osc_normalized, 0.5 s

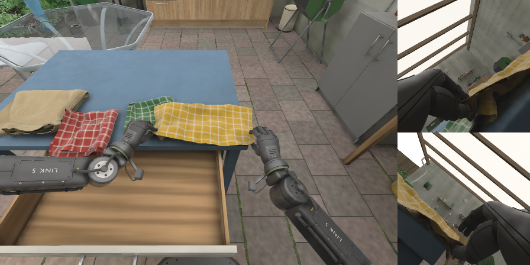R 489 -181 811, 81 14 -56, 56 10 83, 24, tips 13 21 104, 17 57 105, 3 58 105, -11 58 102, -23 60 92. L 508 151 831, 70 -31 -64, -59 26 -77, 0, tips 12 -34 105, 19 -41 105, 2 -39 106, -11 -38 102, -23 -40 91. Base. Head 0 50. Camera 129 0 1269, 64 0 -77, 0 -100 0

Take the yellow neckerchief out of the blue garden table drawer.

[-0.101, -0.014, -0.003, -0.001, -0.040, -0.036, -0.34, 0.002, -0.092, -0.001, 0.000, 0.082, 0.000, 0.000, 0.089, 0.000, 0.000, 0.085, 0.000, 0.000, 0.071, 0.000, 0.000, 0.000, 0.000, 0.000, 0.000, 0.000, 1.00, 0.000, 0.000, 0.000, 0.000, 0.000, 0.000, 0.000, 0.000, 0.000, 0.000, 0.000, 0.000, 0.000, 0.000, 0.000, 0.000, 0.000, 0.000, 0.000, 0.000]
